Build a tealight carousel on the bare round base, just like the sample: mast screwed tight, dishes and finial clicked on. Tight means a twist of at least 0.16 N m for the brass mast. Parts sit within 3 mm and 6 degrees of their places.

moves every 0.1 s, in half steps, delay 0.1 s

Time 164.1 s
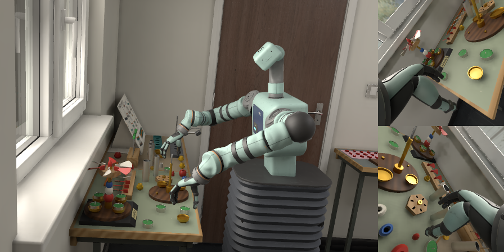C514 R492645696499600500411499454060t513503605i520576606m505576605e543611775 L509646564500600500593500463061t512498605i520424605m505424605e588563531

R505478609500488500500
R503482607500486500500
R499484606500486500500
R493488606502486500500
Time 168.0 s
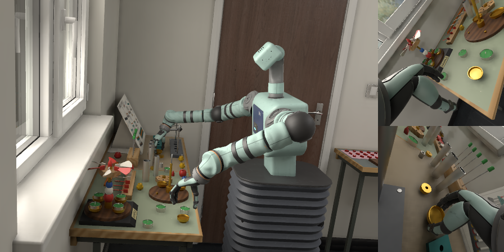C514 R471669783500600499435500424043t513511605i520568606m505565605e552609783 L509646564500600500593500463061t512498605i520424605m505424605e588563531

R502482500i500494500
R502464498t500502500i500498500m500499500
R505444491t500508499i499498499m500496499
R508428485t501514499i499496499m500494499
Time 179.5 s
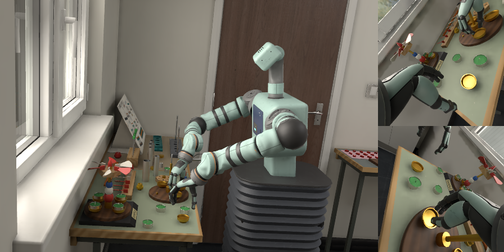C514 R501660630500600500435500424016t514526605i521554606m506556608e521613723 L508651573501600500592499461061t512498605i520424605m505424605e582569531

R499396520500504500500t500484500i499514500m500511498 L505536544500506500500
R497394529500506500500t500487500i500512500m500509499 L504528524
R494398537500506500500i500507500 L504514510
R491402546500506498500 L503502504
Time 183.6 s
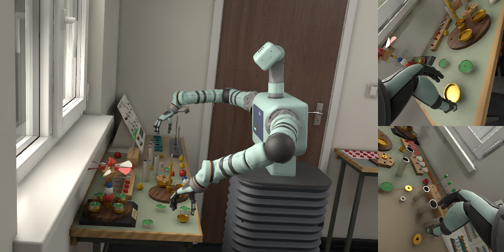C514 R478634753500600500412500452051t513508605i520571606m506571605e564584795 L509664585500600500590500457061t512498605i520425605m505424605e576580532

L502528498i500505500m500505500
L502516500i500505500m500505500
Lt500497500i500505500m500505500
Li500505500m500505500
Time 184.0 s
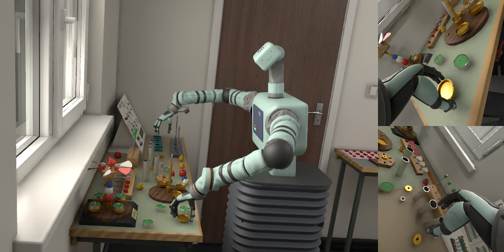C514 R478634753500600500412500452051t513508605i520571606m506571605e564584795 L509669585500600500590500457053t512495605i520430605m505430605e575585532

Li500505500m500505500
Lt500497500i500505500m500505500
Li500505500m500505500
Lt500497500i500505500m500505500
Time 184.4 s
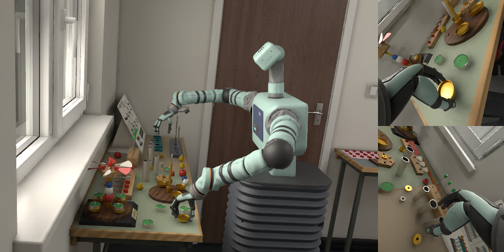C514 R478634753500600500412500452051t513508605i520571606m506571605e564584795 L509669585500600500590500457043t512492605i520437605m505436605e575585532

L502496502t500501500i500502500m500505500
L501486504t500498500m500501500
L495472509t501491499i499503499m500502498
L485462523t501485499i499506499m500504498
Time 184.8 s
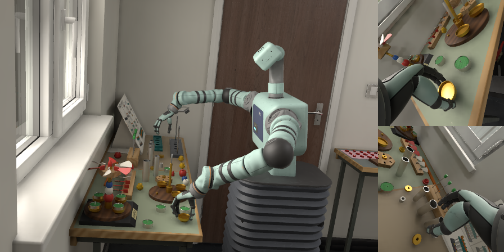C514 R478634753500600500412500452051t513508605i520571606m506571605e564584795 L509667586500600500590500457042t512493605i520439605m505439606e575585532

L476458542m500505498
L467454558t501485498i499509498m500508498
L461452569
L458456578
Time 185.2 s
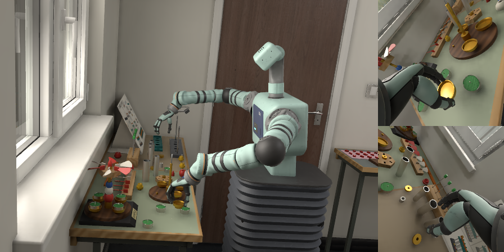C514 R478634753500600500412500452051t513508605i520571606m506571605e564584795 L502658596500600500590500457039t513490605i520439605m506439605e569584534

L457464582t500485498e427516538
L455474582
L455486584
L457502584
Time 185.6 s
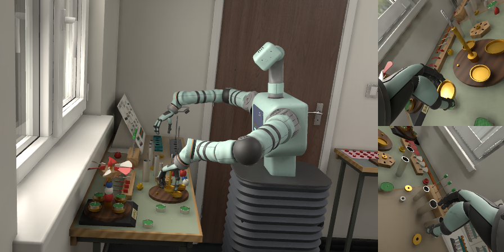C514 R478634753500600500412500452051t513508605i520571606m506571605e564584795 L492652614500600500590500457039t512491605i520440605m506440605e554588542

L460514581
L466528568
L474536553
L485534531
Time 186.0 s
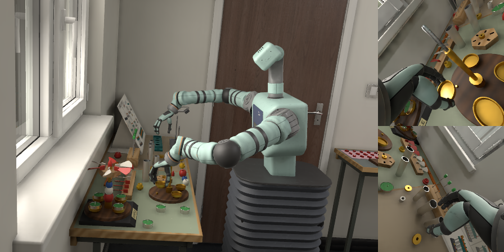C514 R478634754500600500412500452051t513508605i520571606m506571605e564584795 L483657631500600500590500457039t512491605i520440605m506440605e540596556

L494528513
L500514502
L502502500
L502498498
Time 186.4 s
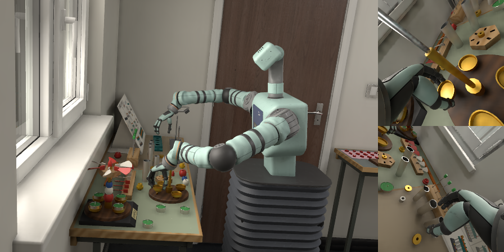C514 R478634753500600500412500452051t513508605i520571606m506571605e564584795 L481662635500600500590500457039t512491605i520440605m506440605e538601561

hold
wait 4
L501496496
hold
hold
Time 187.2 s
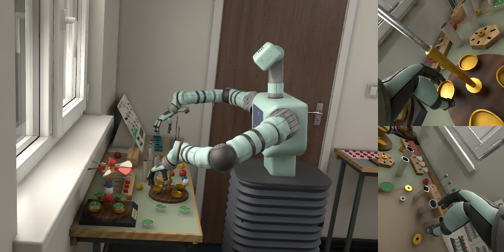C514 R478634754500600500412500452051t513508605i520571606m506571605e564584795 L481662634500600500590500457039t512491605i520440605m506440605e538601560

L504498499
L502498502
L498500502
L498502502t502485499i499508499m499507499
L500504500
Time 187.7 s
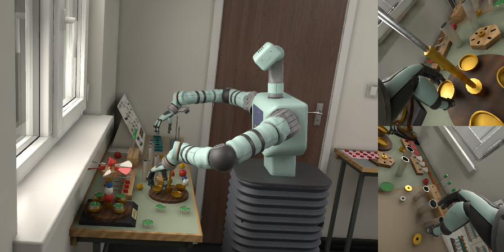C514 R478634753500600500412500452051t513508605i520571606m506571605e564584795 L481662635500600500590500457039t512491605i520440605m506440605e538601561

L502506500
L502506500
L502506498
L504506497
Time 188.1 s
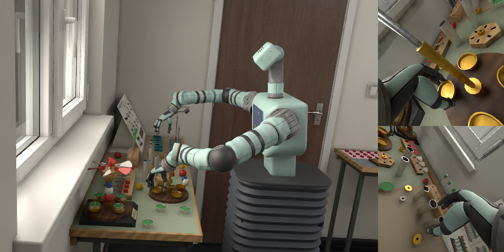C514 R478634753500600500412500452051t513508605i520571606m506571605e564584795 L480664635500600500590500457039t513491605i520440606m505440606e538603562

L504504499
hold
hold
Lt500489499i500506499m500505499
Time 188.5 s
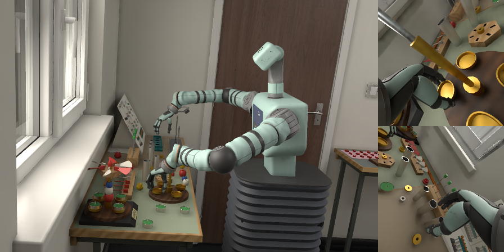C514 R478634753500600500412500452051t513508605i520571606m506571605e564584795 L480665635499600500590500457039t513491605i520440606m505440606e538603562

Lt500496500i500502500m500502500
Lt500501500i500499500m500499500
Lt501501500i500499500
L502498498t501502500i500498500m500498500
Lt501502500i500498500m500498500
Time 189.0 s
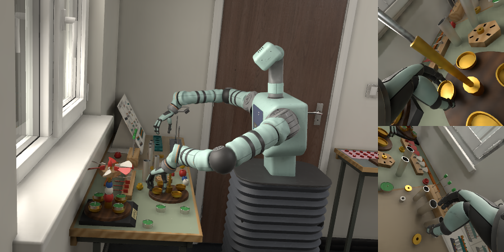C514 R478634753500600500412500452051t513508605i520571606m506571605e564584795 L481665635499600500590500457041t512492605i520438606m505438606e538603562

Lt500505500i500493500m500493500
Li500491499m500491499
Lt500501499
Lt500498500
L502496500t500497500m501499500
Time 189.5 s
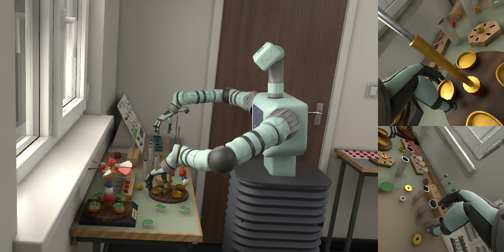C514 R478634754500600500412500452051t513508605i520571606m506571605e564584795 L481665635500600500590500457055t512497605i520429605m505430605e538603562

L504490497
L504482497
L504480497t500499500
L506482497500500498500
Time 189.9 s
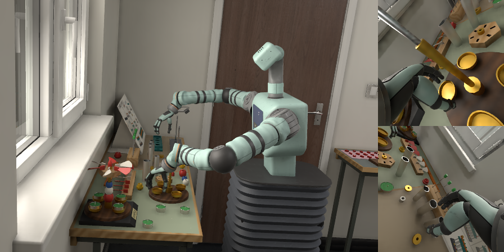C514 R478634753500600500412500452051t513508605i520571606m506571605e564584795 L481664635499600500590500457053t513494605i520428605m506428605e538602561

L504488497
hold
hold
Lt500498500i500504501m500503500
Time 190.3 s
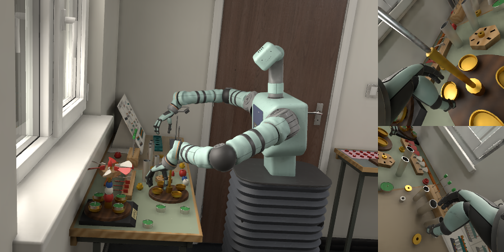C514 R478634754500600500412500452051t513508605i520571606m506571605e564584795 L481662634500600500590499457053t513493605i520428605m506429605e538601561

Lt500492500i500509501m500508500
Lt500489500i500513500m500512500
Lt500489500i500512500m500512500
Lt500489500i500512500m500512500
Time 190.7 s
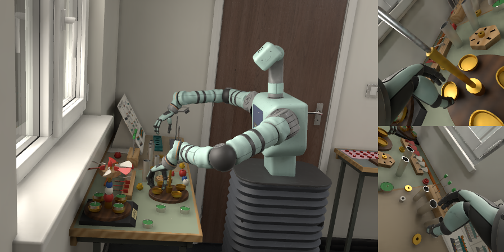C514 R478634753500600500412500452051t513508605i520571606m506571605e564584795 L481662634500600500590499457035t513486605i520438606m506438605e538601561

Lt500490500i500506500m500506500
Lt500496500i499505500m500505500
Lt500496500
Lt500497499i499503499m500503499
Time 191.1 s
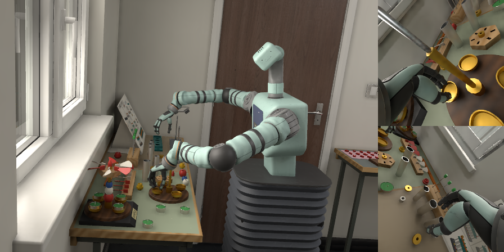C514 R478634754500600500412500452051t513508605i520571606m506571605e564584795 L481662634500600500590499457018t513476605i520447606m506446606e538601561

Lt501492497i500504498m500504498
Lt500498500i501500500m499500500
L502504498m500499501
L502512498i500498501
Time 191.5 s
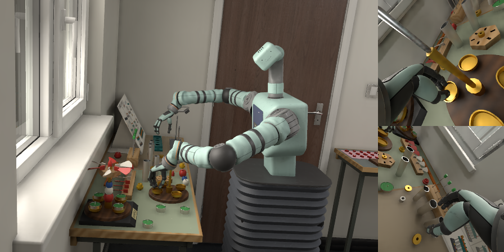C514 R478634753500600500412500452051t513508605i520571606m506571605e564584795 L481662634500600500590499457009t513471603i520450604m505450604e538601561

L502514500
L504514499
L504514499
L502518500
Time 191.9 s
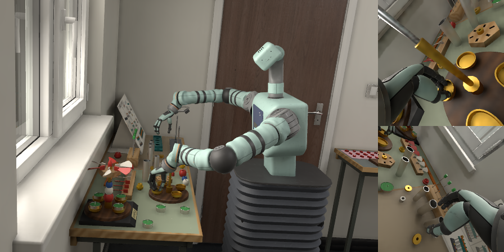C514 R478634753500600500412500452051t513508605i520571606m506571605e564584795 L481665634500600500590500457011t513473605i520449605m505450605e538603561

L502522498m500497501e499506506
L502526498t500501500i501498500
R498498498 L500526498
Li501497501m500495502
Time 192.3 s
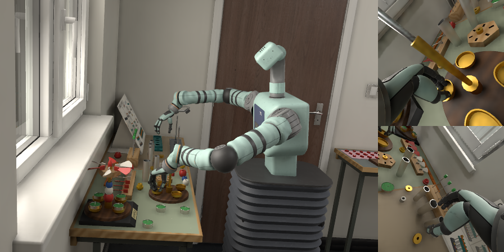C514 R478633754500600500412500452051t513508605i520571606m506571605e564585795 L481665635499600500590501457010t512473604i519450605m505451604e538603562

Li501496501
Li501495501m500493503
L502524498
L502510498i501494502m500492504
L501492496t501501501m500492504
L505476493m500492504
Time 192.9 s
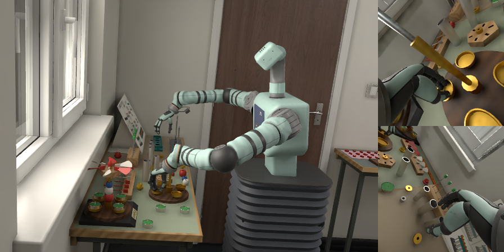C514 R478634754500600500412500452051t513508605i520571606m506571605e564585795 L481665634500600500590500457010t512472604i520450605m505450604e538603562

L514460488t500503500i501493501m500490502
L536458470t500508500i500493500m500488500
L553464451t500513500i500490499m500490498
L560470432t500517500i499487499m500489498
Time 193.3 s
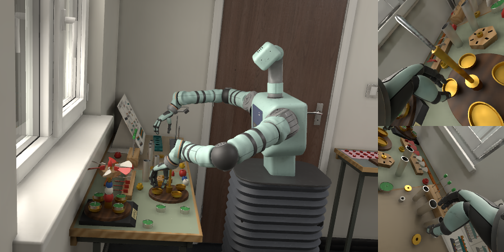C514 R477634754500600500412500452051t513508605i520571606m506571605e564584795 L483660632500600500590500457020t513475605i521443606m505441607e540598557

L558478422
L558496420
L561512423
L561522437
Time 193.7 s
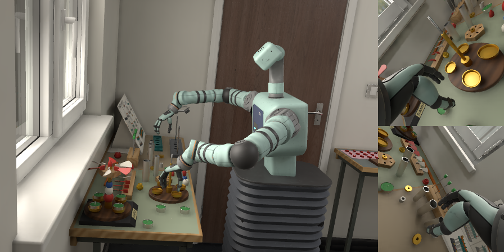C514 R478634753500600500412500452051t513508605i520571606m506571605e564584795 L498655615500600500590500457050t513492605i520430605m505429605e554591542

L558526456
L544522473
L528518483
L513510492
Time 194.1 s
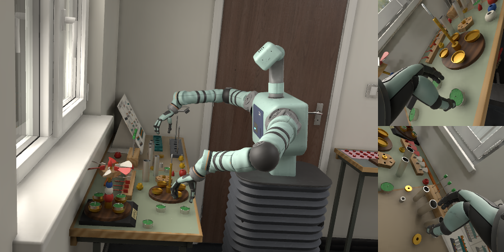C514 R478634753500600500412500452051t513508605i520571606m506571605e564584795 L508660605500600500590500457052t513493605i520429605m505428605e567589536

hold
hold
hold
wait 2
L502498502
